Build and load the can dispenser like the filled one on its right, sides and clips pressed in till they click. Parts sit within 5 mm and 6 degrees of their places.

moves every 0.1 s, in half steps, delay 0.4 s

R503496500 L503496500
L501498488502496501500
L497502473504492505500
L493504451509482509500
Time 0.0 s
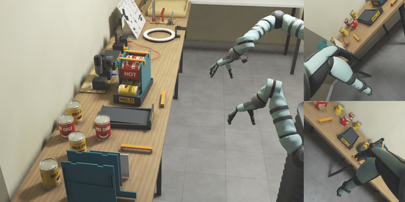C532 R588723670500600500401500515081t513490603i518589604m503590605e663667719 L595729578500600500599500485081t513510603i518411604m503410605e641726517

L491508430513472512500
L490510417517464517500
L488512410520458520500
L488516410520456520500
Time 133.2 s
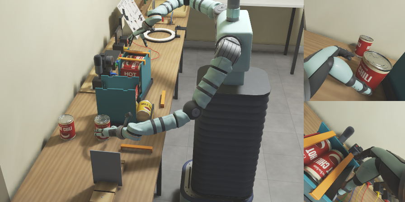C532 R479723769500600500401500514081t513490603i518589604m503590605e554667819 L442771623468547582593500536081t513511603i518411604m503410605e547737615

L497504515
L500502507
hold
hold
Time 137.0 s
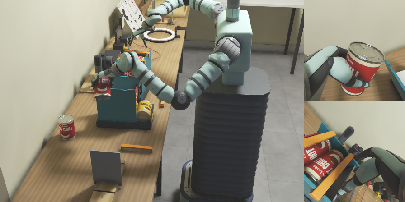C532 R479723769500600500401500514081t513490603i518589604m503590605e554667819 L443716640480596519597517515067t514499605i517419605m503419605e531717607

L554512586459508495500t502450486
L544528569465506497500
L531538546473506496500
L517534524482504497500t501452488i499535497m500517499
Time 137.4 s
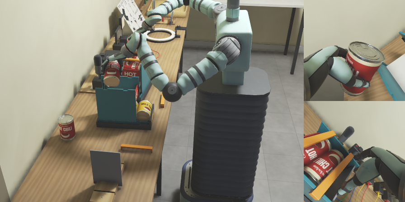C532 R479723769500600500401500514081t513490603i518589604m503590605e554667819 L454709657482597483598518503067t515499605i518419605m503419605e523714618

L509526509490502497500t501450487i499536496
L506512502
L504500501t501449486
Lt501449486m501517499
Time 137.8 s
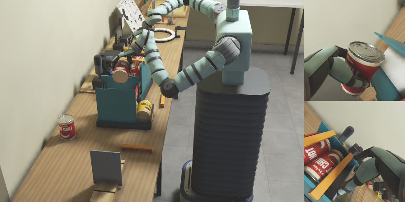C532 R479723769500600500401500514081t513490603i518589604m503590605e554667819 L463715671483590459599516494068t515499605i518419605m503419605e522718631

hold
hold
hold
Lt501453488i499534497
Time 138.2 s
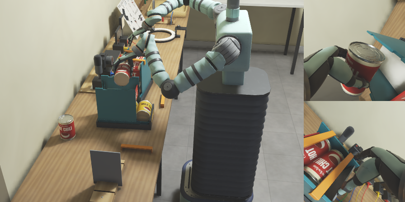C532 R479723769500600500401500514081t513490603i518589604m503590605e554667819 L464719672484588455599514492068t514499605i517419605m503419605e523719632

L504492498t500460493i500528499m501514499
Lt499467496i500524500m501511500
L503494500t500469497i499522500
Li498523500m500511500
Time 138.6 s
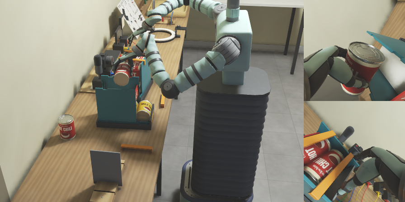C532 R479723769500600500401500514081t513490603i518589604m503590605e554667819 L464719672484588455599514492067t513499605i518419605m504419605e523719632

Lt503455491i498531498m499516499
L503502500499500502500t504449487i498536496m499518498
L503518500497500500500
L503536500497500500500
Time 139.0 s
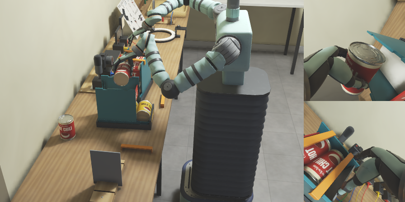C532 R479723769500600500401500514081t513490603i518589604m503590605e554667819 L464719672484588455599514492068t512500604i519419605m505418605e523719632

L503554500497500500500t504449486e507500476
L504564498e509502474
L504568498e510506480
L503562500e509508484
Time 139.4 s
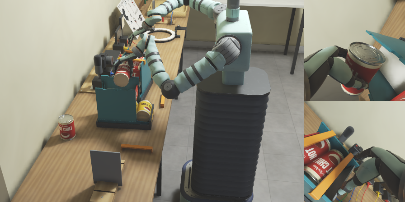C532 R479723769500600500401500514081t513490603i518589604m503590605e554667819 L464721672484587454599514492068t512500604i518420605m504419605e523719631

L503548500e507506490
L503532500e505504493
L504518501e501500496
L503510500t501472498i499518501m500509500e498500499
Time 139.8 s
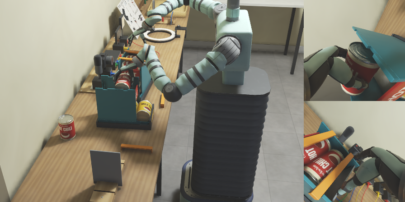C532 R479723769500600500401500514081t513490603i518589604m503590605e554667819 L463736672484586452599514492068t512500604i518420605m503419605e525721626

Lt501500500i500500501m500501500
Lt500501500i500499500m500499500
Lt500501500i500498500m500498500
Lt499501500i500498500m500498500
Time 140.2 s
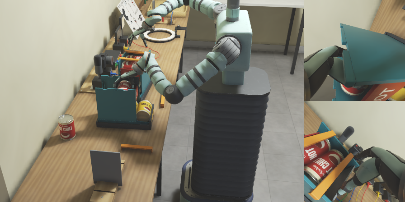C532 R479723769500600500401500514081t513490603i518589604m503590605e554667819 L464745672484586453599514492068t512500604i518420605m503419605e527722624

Lt499501500i500497500m500497500
Lt500505500i500497500m500496500
Lt500504500i500499500m500498500
Lt500502500i500501500
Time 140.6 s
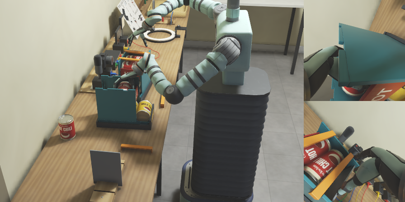C532 R479723769500600500401500514081t513490603i518589604m503590605e554668819 L463746672484587453599514492073t513503604i518417605m503418605e527722624

Lt500499500m500501500
L507488497499500492500
L514474498497500476500
L521468498498500469500
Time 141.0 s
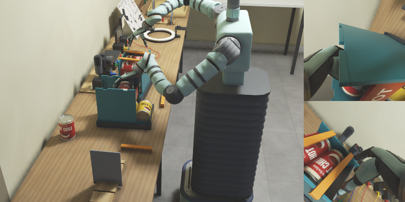C532 R479723769500600500401500514081t513490603i518589604m503590605e554668819 L463746672484587453599514492081t512508604i518414605m503414605e526722624

L521468498496500470500
L524472497496500478500
L530476496t500502500
L528484495e511512508
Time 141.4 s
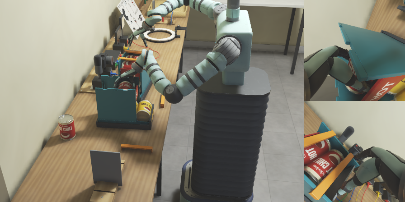C532 R479723769500600500401500514081t513490603i518589604m503590605e554668819 L466742672494587452600503492077t513505604i518416605m503415605e526722626

L521492495
L514490498
L506482499
L501480498
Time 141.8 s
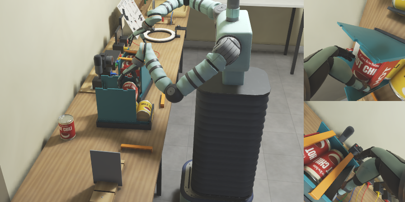C532 R479723769500600500401500514081t513490603i518589604m503590605e554668819 L471737671505587451599490492078t512506604i518415605m503415605e527726633

hold
hold
hold
L497484498511500498500
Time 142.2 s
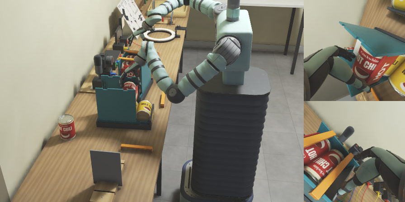C532 R479723769500600500401500514081t513490603i518589604m503590605e554667819 L473735671505587451599490492078t512506604i518415605m503415605e529728635

L490472497522500496500
L485466497528500495500
L475458497531500495500
L451446500533500494500
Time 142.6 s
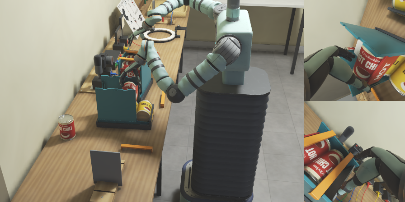C532 R479723769500600500401500514081t513490603i518589604m503590605e554667819 L473734671505587451599490492078t513506604i518415605m503415605e529728636

L429440496537498497500
L430462470537490504500
L443492439538482512500t500503500i500497500m500497500
L451510421542474517500t500504499i500495499m500495500
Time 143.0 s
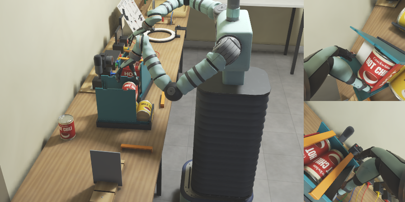C532 R479723769500600500401500514081t513490603i518589604m503590605e554667819 L467726671509595472599488489078t513506604i518415605m503415605e526724635

L453516410545468520500i500496499
L456516410547468521500
L459518417547468521500
L462520419547466521500
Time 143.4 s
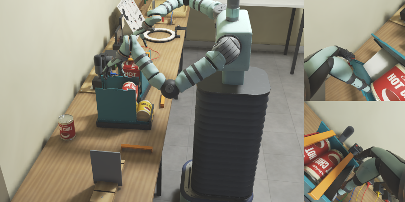C532 R479723769500600500401500514081t513490603i518589604m503590605e554667819 L452721664506600501600494496081t512508604i518414605m503414605e522717629

L466522420547466521500
L475522418547466521500
L486524414545466520500
L496528409546466518500
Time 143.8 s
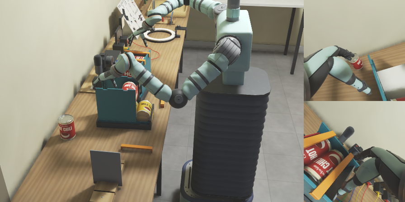C532 R479723769500600500401500514081t513490603i518589604m503590605e554667819 L442725646487593535598505521081t512510603i518411604m503410605e530723617

L504528405546466518500
L518528402542470517500
L532528403534474514500
L546528405519484508500
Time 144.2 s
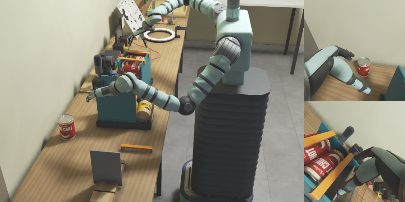C532 R479723769500600500401500514081t513490603i518589604m503590605e554667819 L436730628463572559588507547081t512510603i518411604m503410605e539730613

L552530410
L553536415
L549546422e535502476
L537552441
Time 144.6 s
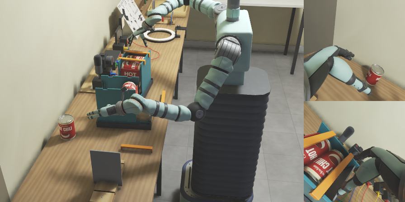C532 R479723769500600500401500514081t513490603i518589604m503590605e554667819 L440736606443548566575500566081t512510603i518411604m503410605e550737610

L525552461
L514542480500500500500
L507530493
L504514501
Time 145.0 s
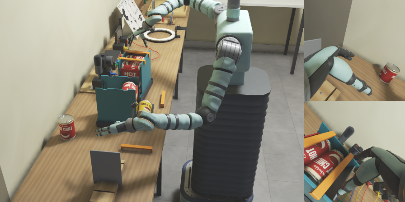C532 R479723769500600500401500514081t513490603i518589604m503590605e554667819 L451745588442547566575500566081t512510603i518411604m503410605e561737602

hold
L502496501
hold
B500501499
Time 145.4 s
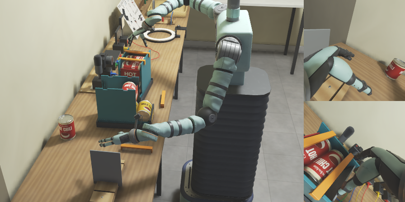C532 R479723769500600500401500514081t513490603i518589604m503590605e554668819 L453754584442547566575500566081t512510603i518411604m503410605e562738602

B503505491
B509513475
B515523459
B520530446
B523534438
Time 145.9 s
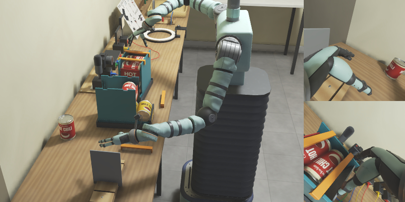C532 R479723769500600500401500514081t513490603i518589604m503590605e554668819 L453754584442547566575500566081t512510603i518411604m503410605e562738602

B524535435
B523533438
B520529447
B515522459
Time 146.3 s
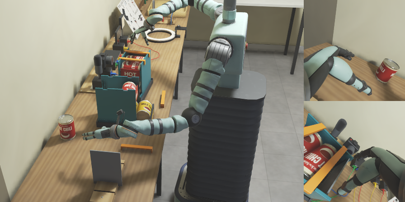C532 R482723776500600500404500528081t513490603i518589604m503590605e561668816 L430754597451547574583500555081t512510603i518411604m503410605e544738600

B509514474
hold
hold
hold
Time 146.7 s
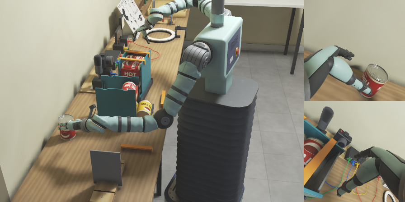C532 R484723784501600500410500544081t513490603i518589604m503590605e571668809 L401755616465547581592499539081t512510603i518411604m503410605e514738600

hold
hold
L497514500
L499526504
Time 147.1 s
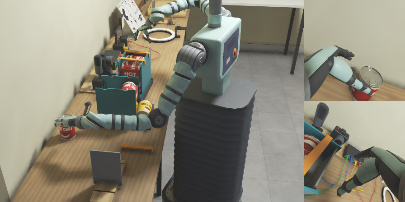C532 R486723786500600500412500547081t513490603i518589604m503590605e574667808 L398754621468547582593500537081t512510603i518411604m503410605e507739601

L501536506
L501546508
L501550513
L497550518500502500500
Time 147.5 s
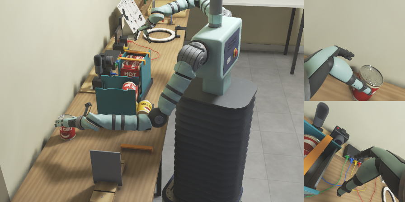C532 R485723786500600500412500547081t513490603i518589604m503590605e573668807 L398757621468547582593500537081t512510603i518411604m503410605e507738601

L492544529
L487532540
L487522540
L489516536
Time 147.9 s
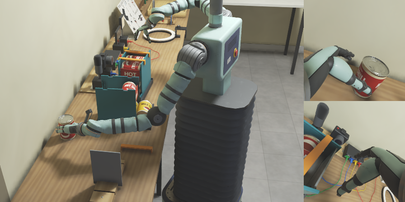C532 R486723786500600500412500547081t513490603i518589604m503590605e573667807 L397768623468547582593500536081t512510603i518411604m503410605e505739605

L493510527
L496506517
hold
L502498501
